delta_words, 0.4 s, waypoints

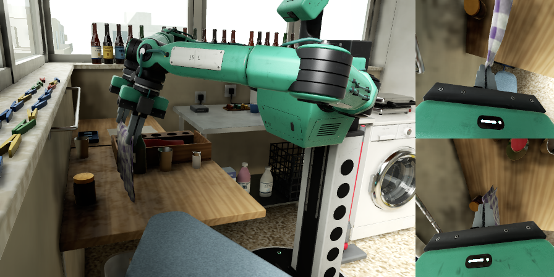R -257 228 957, -29 95 -11, 89 31 33, 3. L -180 230 754, -30 95 -10, 89 31 33, 3. Camera 450, 1 28 96, 100 -3 0

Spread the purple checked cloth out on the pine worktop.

R away 1 tipaway 0 open 2 L left 1 up 1 away 2 tipaway 0 open 2
